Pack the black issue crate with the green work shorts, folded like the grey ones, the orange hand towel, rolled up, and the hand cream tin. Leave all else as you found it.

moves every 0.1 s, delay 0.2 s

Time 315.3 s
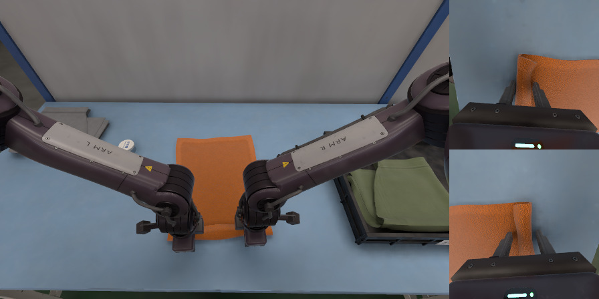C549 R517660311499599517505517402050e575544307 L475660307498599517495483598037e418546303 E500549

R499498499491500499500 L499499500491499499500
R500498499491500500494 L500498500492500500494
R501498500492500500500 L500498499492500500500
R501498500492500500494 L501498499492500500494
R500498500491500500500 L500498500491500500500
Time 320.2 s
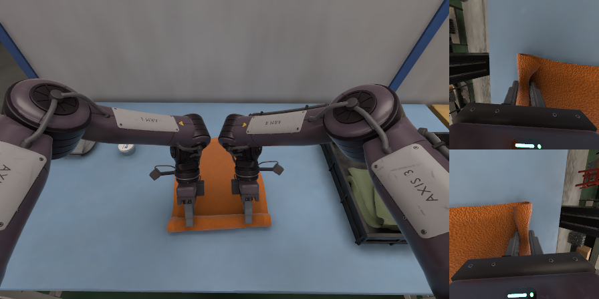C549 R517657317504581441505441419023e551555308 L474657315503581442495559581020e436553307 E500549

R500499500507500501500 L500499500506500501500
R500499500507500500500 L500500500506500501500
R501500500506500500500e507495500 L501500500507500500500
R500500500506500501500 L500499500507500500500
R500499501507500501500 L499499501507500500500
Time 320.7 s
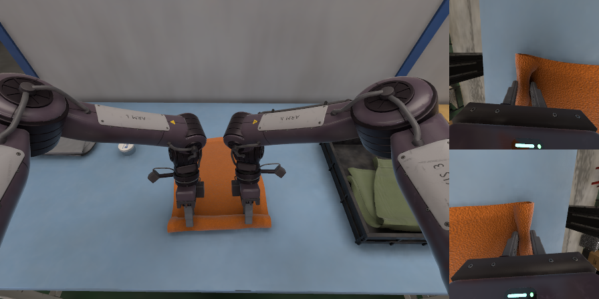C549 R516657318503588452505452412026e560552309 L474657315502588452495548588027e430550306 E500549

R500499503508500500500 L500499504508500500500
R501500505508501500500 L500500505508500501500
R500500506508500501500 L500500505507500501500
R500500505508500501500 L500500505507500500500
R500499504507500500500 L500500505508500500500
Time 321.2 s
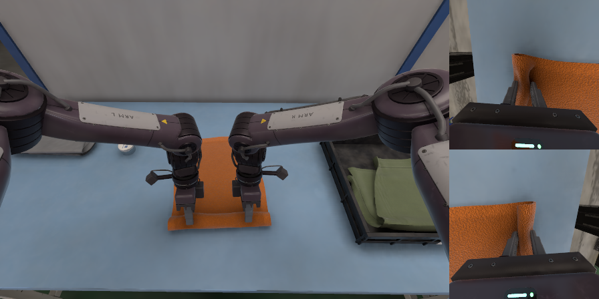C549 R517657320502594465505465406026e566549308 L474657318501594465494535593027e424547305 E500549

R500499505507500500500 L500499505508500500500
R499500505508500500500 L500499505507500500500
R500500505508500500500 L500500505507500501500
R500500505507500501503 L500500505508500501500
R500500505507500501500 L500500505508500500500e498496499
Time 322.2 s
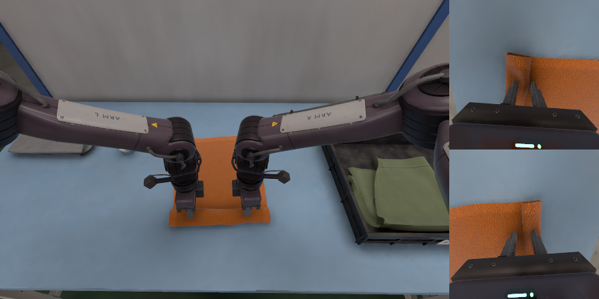C549 R516656326501600491505491401030e572545307 L474656324500600491494509599032e419544303 E500549

R500489499502500500500 L500489499502500500500
R500489498502500500504 L500489499502500501503
R500489498502500501500 L500489497502500500500
R501490496502500500503 L500490496502500500503
R501490495502500500500 L500490495
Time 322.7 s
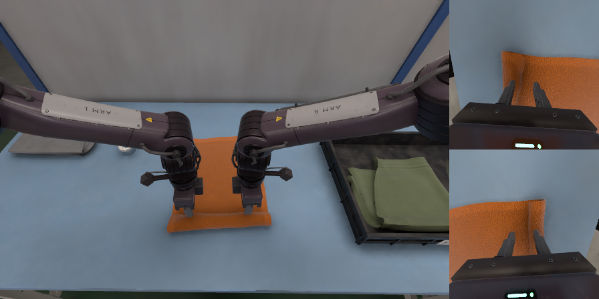C549 R516650326501600495506495400039e574541306 L474650323500600495494505600039e418540302 E500549

R501490495501500500503 L500490495502500500504
R501490496501500500500 L501490496
R500490495502500500500 L501490496502500500500
R500490495502500500500 L501490495
R500490496 L500491495501500500500
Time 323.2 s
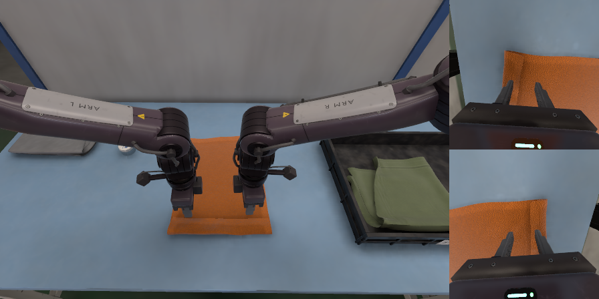C549 R516645324500600498506498400045e576538305 L474645322500600498494502600046e415537301 E500549

R500494497501500500500 L500494497
hold
hold
hold
hold
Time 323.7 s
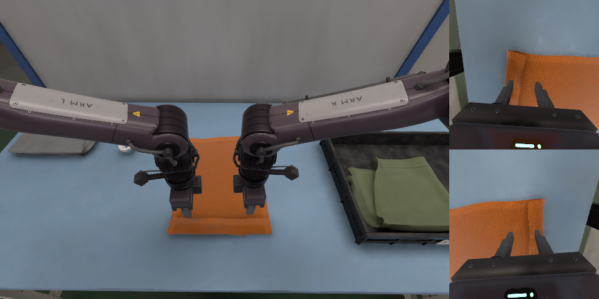C549 R516642323500600500506500400045e578536304 L474642321500600499494501600046e414535300 E500549

R501501497500500502500 L499500497501500499500
R502502495500500504500 L498502495501500496500
R504504493500500507500 L498504494500500493500
R504505492499500509500 L497506493500500491500e479505490
R504506491499500510500 L496506492501500490500
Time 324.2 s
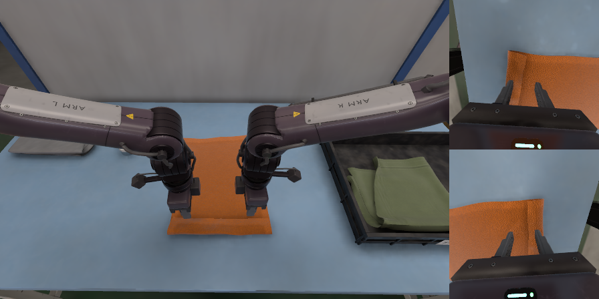C549 R517643322496600500506500400045e580537303 L474643319504600500494500600046e411536299 E500549

R504506492500500510500 L497506492501500490500
R505506492500500510500 L496506492501500490500
R505506491499500510500e524508487 L496506492501500490500
R504506492499500510500e522507487 L496506491501500490500
R504506491500500510500 L497506491500500490500e478515482
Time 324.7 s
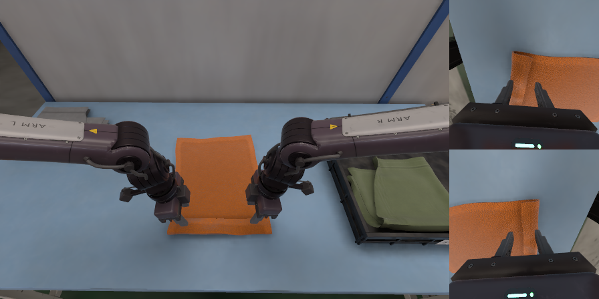C549 R519647318477597499505500400045e595542298 L472647316523597501494500600046e398540291 E500549

R505506491500500510500 L497506492500500490500e478520480
R505505492500500510500 L496505493501500491500e481518480
R504504494499500508500 L497504494501500493500
R502502496500500505500 L498502495501500495500
R501501497500500503500 L499501497500500497500
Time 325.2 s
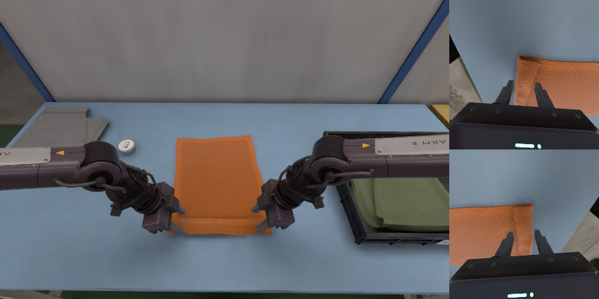C549 R522651314460592498506500400045e607547289 L470650312540592503494500600046e386549280 E500549

hold
R500500499
hold
hold
hold
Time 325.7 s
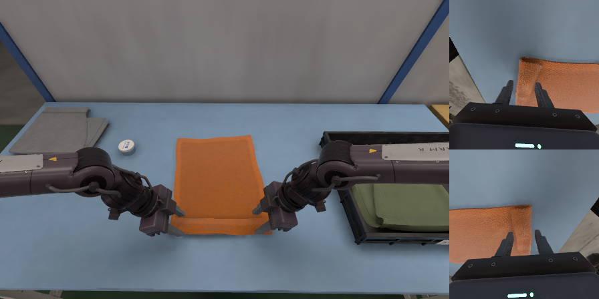C549 R522651313456590497506500400045e610548287 L469651311543590503494500600046e383550277 E500549

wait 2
R499499500
hold
R500500499
hold
R500500498501500499497 L500500498501500501500
R500499497501501496500 L501500498501500504500
R500500496502501493500 L502500497502500507497
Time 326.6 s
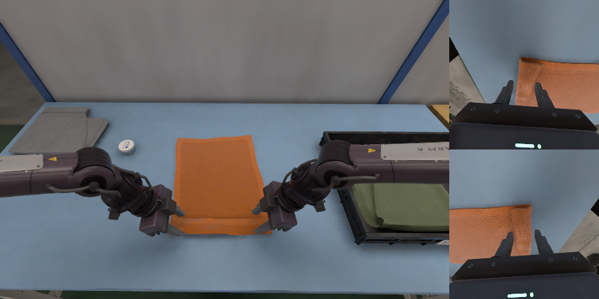C549 R522651313456590497506500400045e610549287 L469651311543590503494500600046e383550277 E500549

R499501496504501491500 L502500496503499510500
R499501495505501488497 L502501495503499512500
R500501495505501486500 L501502496503499513500
R500502497505501486500 L501502497504499514497
R501503498505501486500 L500502498504499514500
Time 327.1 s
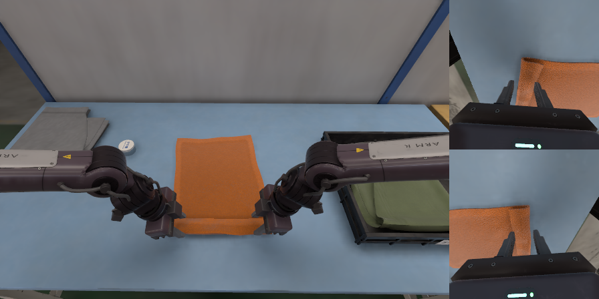C549 R522652311470595503504505400039e604547292 L470652310529595507494495600043e388549283 E500549

R502503498505501486500e467493519 L499503499504499514500
R502502499505501487500 L498503499504499514500
R502506500504501490500 L498506500503499510500
R501512501 L499512501501500505500
R500516501501500499493 L500516501500500501493
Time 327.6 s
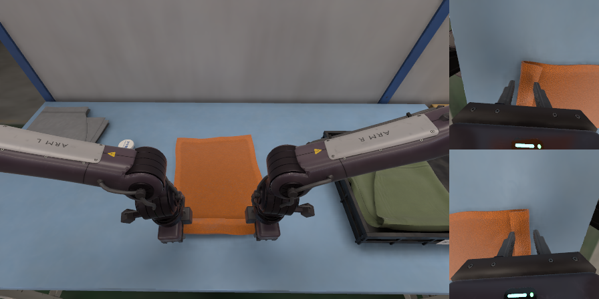C549 R522653311495599513505513401039e587543302 L470653309503599514494486599040e404546296 E500549

R500514502 L501514501
R500509500500500500487 L500509500501500500487
R500504497 L500503497
R500500496501500500481 L500500496501500500482
R501499495 L500500495
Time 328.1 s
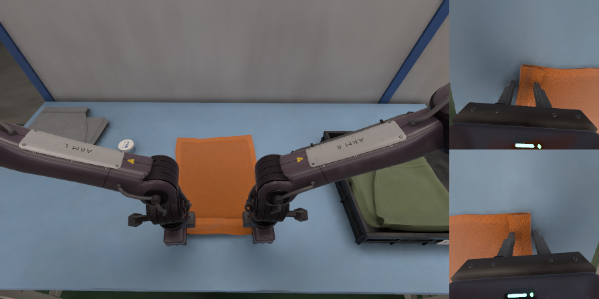C549 R522660312499599515505515401039e583547304 L470660310499599515495485599039e408550299 E500549

R501500496501500500494 L500500495500500500493
R500500496 L500499495
R500499496500500500493 L500499496501500500493
R500499495500500500493 L500499496501500500493
R501499496 L500499495
